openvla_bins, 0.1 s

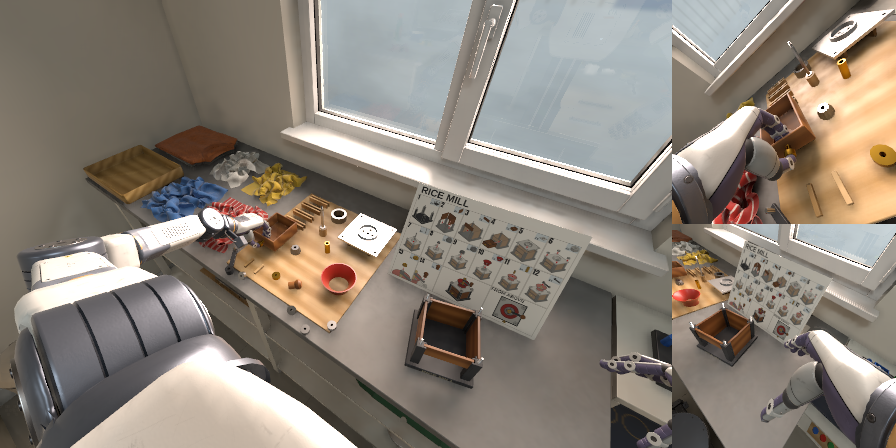R 473 289 468, -42 59 69, 21 -68 71, 96, tips 15 -12 123, 21 106 124, 4 106 125, -13 107 122, -28 104 102. L -245 54 938, 11 60 79, -57 69 -45, 22, tips 15 -29 124, 23 -66 125, 6 -66 125, -10 -43 56, -22 -42 51. Base. Camera 753, 0 -72 -69

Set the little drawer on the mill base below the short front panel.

128 128 128 128 128 128 255 128 128 128 128 128 128 128 128 128 128 128 128 128 128 128 131 123 117 128 127 128 20 128 128 128 128 128 128 128 128 128 128 128 128 128 128 128 128 128 128
